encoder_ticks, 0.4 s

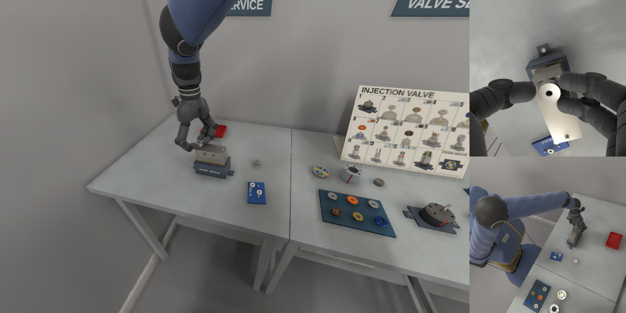R joints 148 -5 -133 109 -27 40 -121, 622 158 118, 1 0 -100, 83 -56 0, 24, tips 0 -25 158, 15 21 159, -15 22 160. Torso joints 504. Base. Head 3 40. Camera 140 3 479, 76 4 -65, 5 -100 0
3727,1994,534,3291,1737,2509,668,24,0,-25,158,15,21,159,-15,22,160,504,0,0,2048,2082,2505

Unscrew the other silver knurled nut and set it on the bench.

3671,2033,607,3281,1613,2492,1172,27,0,-25,158,15,24,159,-15,24,160,504,0,0,2048,2084,2505
